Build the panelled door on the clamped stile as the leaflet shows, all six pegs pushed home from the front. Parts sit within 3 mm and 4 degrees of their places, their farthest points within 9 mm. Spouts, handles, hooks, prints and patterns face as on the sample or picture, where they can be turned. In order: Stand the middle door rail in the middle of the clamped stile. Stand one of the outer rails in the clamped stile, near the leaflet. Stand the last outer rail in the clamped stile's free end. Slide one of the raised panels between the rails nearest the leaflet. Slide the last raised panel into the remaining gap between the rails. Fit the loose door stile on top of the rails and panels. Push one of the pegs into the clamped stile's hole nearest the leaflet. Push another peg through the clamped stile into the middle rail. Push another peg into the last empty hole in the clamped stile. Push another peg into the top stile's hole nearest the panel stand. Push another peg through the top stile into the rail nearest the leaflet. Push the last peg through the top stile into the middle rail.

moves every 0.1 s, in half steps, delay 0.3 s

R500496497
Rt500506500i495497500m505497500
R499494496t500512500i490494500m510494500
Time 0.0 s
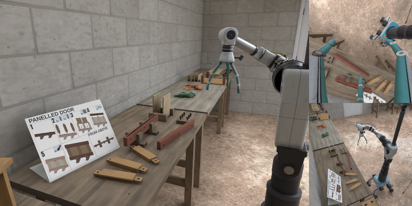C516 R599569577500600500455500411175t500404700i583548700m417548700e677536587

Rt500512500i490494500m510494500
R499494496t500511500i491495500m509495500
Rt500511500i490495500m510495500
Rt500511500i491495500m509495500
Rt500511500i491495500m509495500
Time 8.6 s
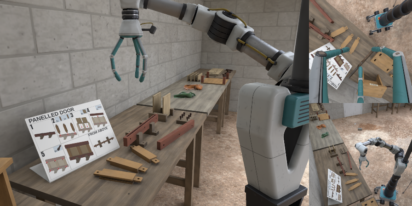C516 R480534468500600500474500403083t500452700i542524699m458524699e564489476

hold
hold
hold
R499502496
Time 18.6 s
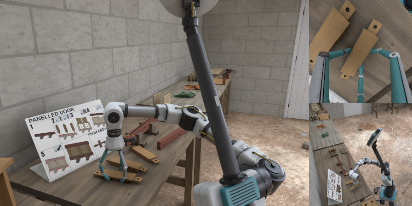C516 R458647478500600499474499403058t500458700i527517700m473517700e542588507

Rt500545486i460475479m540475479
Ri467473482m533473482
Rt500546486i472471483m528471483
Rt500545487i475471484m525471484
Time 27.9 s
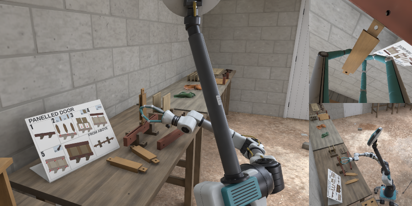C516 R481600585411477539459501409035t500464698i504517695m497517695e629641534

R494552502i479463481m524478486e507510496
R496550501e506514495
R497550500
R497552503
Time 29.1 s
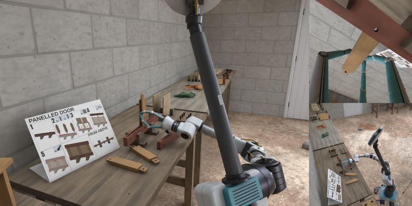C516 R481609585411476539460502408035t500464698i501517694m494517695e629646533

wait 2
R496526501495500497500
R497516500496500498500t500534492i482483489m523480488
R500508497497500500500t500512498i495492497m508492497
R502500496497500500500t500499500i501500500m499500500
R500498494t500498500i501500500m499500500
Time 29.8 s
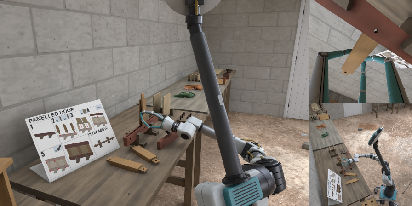C516 R481610585411476539460503409035t500464698i500517694m492517696e629647533

R500496494498500501500t500498500i502500500m499500500
Rt500498500i502500500m499500500
Rt500495500i509501501m493501500
R500496494500500500500t500488501i525508503m477506502
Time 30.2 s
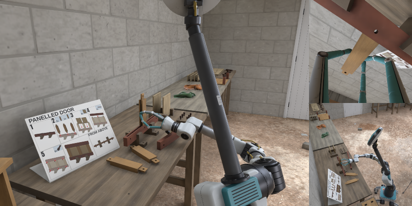C516 R481610585411477539459503409040t500461698i501519695m490519696e629647532

Rt500489501i530505504m471509502
Rt500495501i524502503m479503502
Rt500501500i512498501m493498501
R505502496t500503500
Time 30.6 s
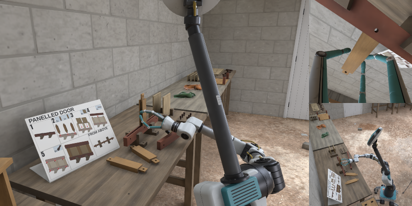C516 R481609585411476539459502409053t500454699i513521696m481521697e629648532

R519504494t500504500i502499500
R538510489t500504500m501499500
R560516480t500505500
R566520469496502495500t500499500i504502500m496501500
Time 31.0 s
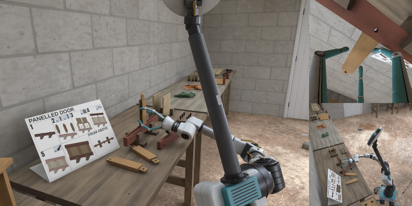C516 R481609585411476539460502409079t500450699i537522699m461523699e630647532

R561520458488502486500i505502500e574484479
R543514452480502477500i504502500
R525500449475504471500m499501500
R507492449473504468500
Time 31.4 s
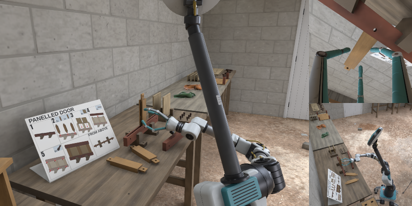C516 R490611581410480539459502409079t500454699i539523699m460523699e640646529

R495492451471504464500
R491492453472502461500e477436520
R491490453470502460500e467434520
R491490453470502460500
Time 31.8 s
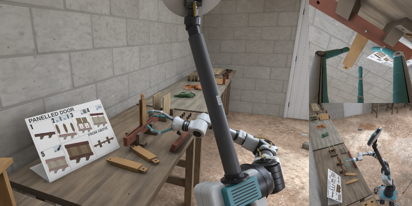C516 R494613575410496543458497410083t500452699i542524699m458524699e644640529

R491490453470502460500
R491492455472504461500
R488494455472504461500
R488496455472506461500
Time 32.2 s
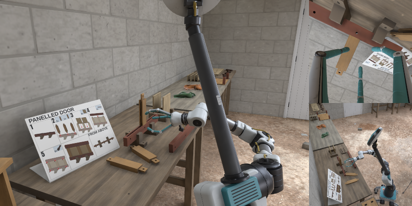C516 R493614568412522542455491411083t500452699i542524699m458524699e639629532

R486500456470506460500
R486502456472506458500
R485506455473506460500
R484510453473508460500
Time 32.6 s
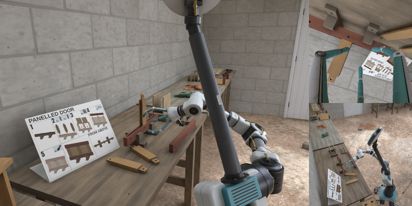C516 R492615561421547539451487414083t500452699i542524699m458524699e628620536

R482514455473508460500
R479516454473510460500
R479520454475510461500
R479524454476510460500
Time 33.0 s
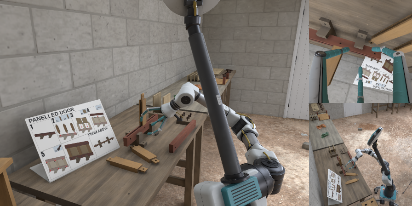C516 R490618553437571531444485419083t500452699i542524699m458524699e611608538

R479526454476510460500
R476530454476512460500
R478534453476512460500e408466476
R475536453478512459500e411464471
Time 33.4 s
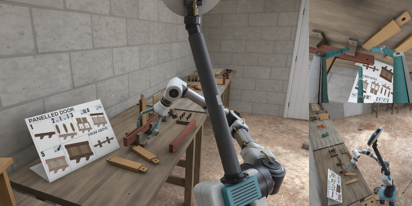C516 R488623546456587522436487424083t500452699i542524699m458524699e595601536

R476538454479512460500e416462467
R478536459481512463500e420468466
R481534463484512469500e430472468
R485528471486510475500e444480472
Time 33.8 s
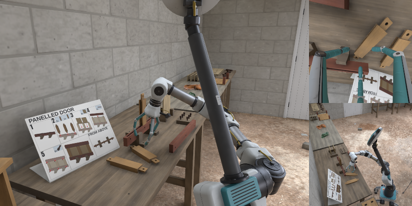C516 R486629538478597511429492430083t500452699i542524699m458524699e580595532

R489520478490506482500e460486479
R493512485494504490500e473492487
R497504490498502494500
R499500496
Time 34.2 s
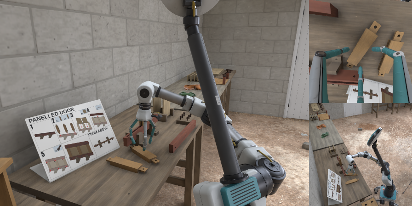C516 R484635532496600502424499435083t500452699i542524699m458524699e571591527

hold
hold
hold
hold
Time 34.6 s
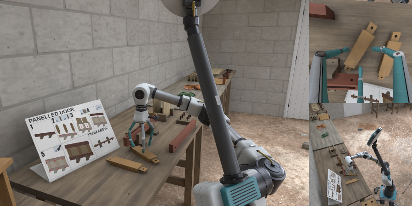C516 R483636530500600500423500436083t500452699i542524699m458524699e569590526

hold
hold
hold
R502500499
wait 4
R499510498e498504501
R499524498e504500502
R499540498e505508506
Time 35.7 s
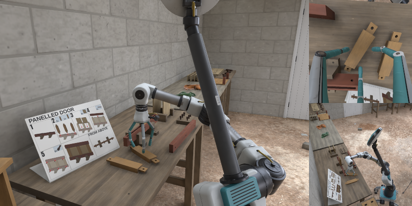C516 R484637531500600500423500436083t500452699i542524699m458524699e569590526

R500548497
R500548497
R500538497
R499522496
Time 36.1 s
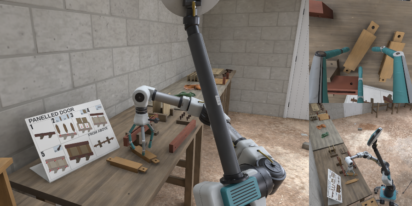C516 R484642531500600501423500436083t500452699i542524699m458524699e571590526

hold
hold
R500500497t500503500i498498500m502499500
Rt500508500i493496500m507496500
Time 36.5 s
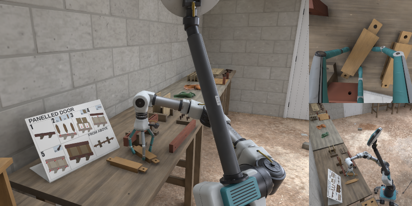C516 R484647531500600500423500436083t500452699i542524699m458524699e571592528

Rt500512500i490494500m510494500
Rt500512500i490494500m510494500
Rt500499500i490494500m504497500
Rt500498500i490493500m498500500
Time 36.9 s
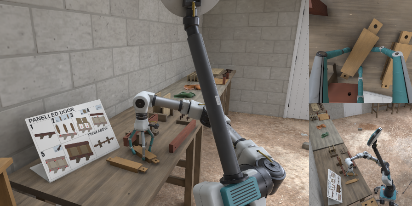C516 R484647531500600500423500436073t500458699i538522699m463521699e571593528

Rt500502500i500499500m501498500
Rt500521496i488491496m519489495
Rt500536490i471481488m537479487
Rt500544486i457472481m544471481
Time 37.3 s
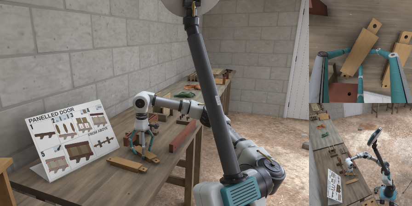C516 R484647531500600500423500436063t500458700i528518700m466519700e571592528

Rt500542486i467470484m529470486
Rt500543487i478467487m517467489
Rt500544486i488466489m511466490
Ri489466490m510465491
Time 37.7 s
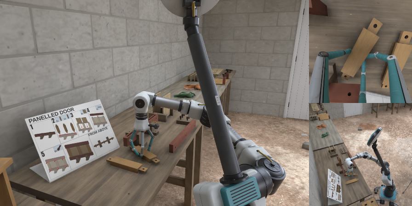C516 R484647531500600500423500436038t500464698i508518694m493518694e571593528

Ri491465490m509465491
Ri492465490m507464490
Ri494465490m506464490
R506494495i495464491m504463491
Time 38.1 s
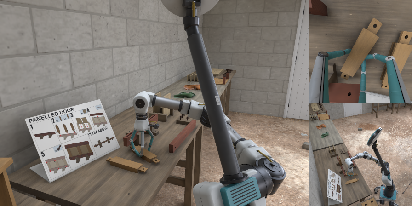C516 R484647531500600500423500436036t500463698i507517695m492517695e571593528

R516488491i497464491m502462491
R529476485i497463491
R540460482
R541442480
R532426483501500504500
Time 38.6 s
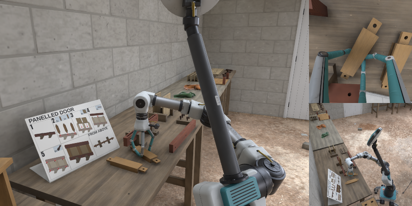C516 R484647530500600500423500436037t500463698i508516695m492517695e572592528

R524418488506496510500
R513418491513492521500
R510420494518490530500
R507422496520488536500
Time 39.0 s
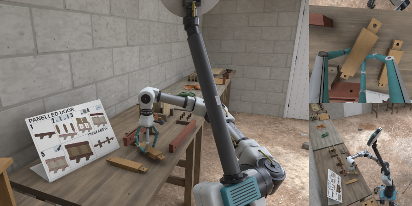C516 R491640528499600501423500436037t500463698i508517695m492517695e578589529

R506424498520488538500
R506424498521488540500
R506424498522488541500
R507426496522486541500
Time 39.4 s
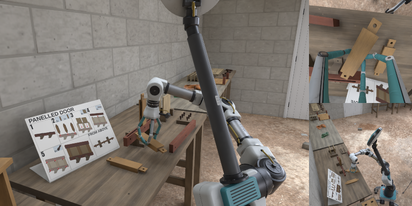C516 R492627528485598509427495432037t500463698i508517695m492517695e587584529

R503428497524486540500
R502434499524486540500t500546485
R494440502524488540500m501463492e569516507
R488448505524488540500e562516505
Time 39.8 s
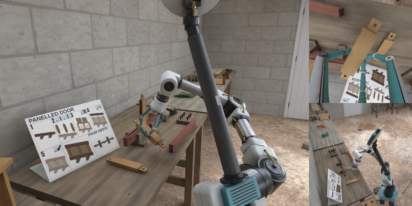C516 R491613529459589520435487425037t500463698i508516695m492517695e602582530

R482458507525490539500e553524507
R475466508528490539500e548532509
R468476512528492539500
R462482514528492539500
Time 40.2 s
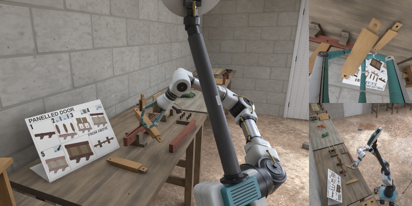C516 R489604530442577527443484420037t500463698i508517696m492517696e610583530

R458490515530492538500
R452498521530494538500
R449502520530494538500
R447502522530494538500
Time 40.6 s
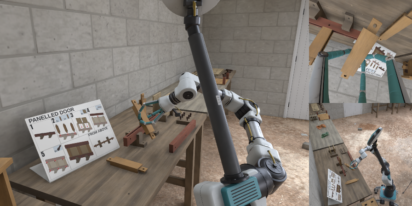C516 R483598533424555535451486414037t500463698i508517696m492517696e618589532

R447504522530494538500e502552514
R447504522530494538500
R452504518527494535500
R458504512523496530500
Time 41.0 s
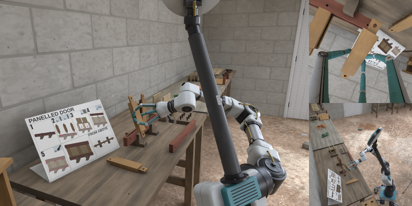C516 R475597537415534539456491411037t500463698i508517696m492517696e618595534

R467502510520496523500e483570514
R474500507516498518500e484566512
R484498506e489554509
R491498502507500508500e497536505
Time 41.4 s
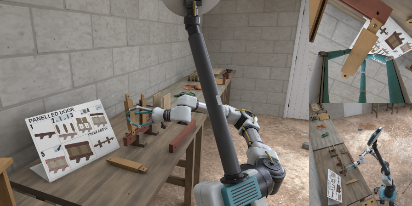C516 R466597541409511540460496409037t500463698i508517696m492517696e617604536

R497498500503500503500
hold
hold
hold
